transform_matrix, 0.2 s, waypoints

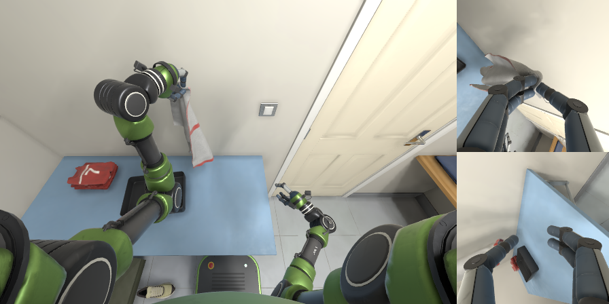R 447 -260 1012, 67 47 -58, -47 -33 -82, 46, tips 0 -32 145, 12 31 147, -12 31 147. L 596 157 1501, 74 -9 -66, 51 -57 64, 0, tips 0 12 144, 12 -3 146, -12 -3 145. Base. Head 0 54. Camera 107 0 1820, 59 0 -81, 0 -100 0
right matrix: 0.575 -0.470 0.669 0.447 -0.818 -0.334 0.469 -0.260 0.003 -0.817 -0.576 1.012; gripper: 0.046; thumb: 0.000 -0.032 0.145; index: 0.012 0.031 0.147; middle: -0.012 0.031 0.147
left matrix: 0.438 0.506 0.743 0.596 0.814 -0.574 -0.090 0.157 0.381 0.644 -0.664 1.501; gripper: 0.000; thumb: 0.000 0.012 0.144; index: 0.012 -0.003 0.146; middle: -0.012 -0.003 0.145
base: 0.000 0.000 0.000
head: 0.001 0.943

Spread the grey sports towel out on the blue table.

right matrix: 0.576 -0.470 0.669 0.447 -0.818 -0.333 0.470 -0.259 0.002 -0.818 -0.576 1.012; middle: -0.012 0.033 0.147
left matrix: 0.546 0.427 0.721 0.584 0.750 -0.632 -0.194 0.086 0.373 0.647 -0.665 1.492; thumb: 0.000 -0.015 0.128; index: 0.012 0.018 0.133; middle: -0.012 0.018 0.133
